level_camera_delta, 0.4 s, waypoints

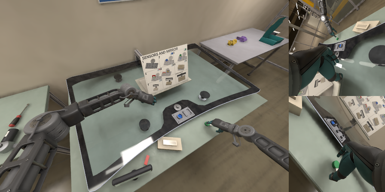R 526 742 255, 14 98 17, -66 -3 75, 44, tips 15 7 125, 15 88 126, 6 44 74, -10 40 66. L 29 592 387, 11 90 41, -97 1 25, 39, tips 15 -20 124, 22 -74 125, 4 -74 125, -13 -75 122. Base. Camera 1653, 0 80 60, 100 0 0

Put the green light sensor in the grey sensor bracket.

R508511532512448490501t500500500i500500500m500500500r500500500 L500500500500500500501t500500500i500499500m500499500r500499500 B500500500
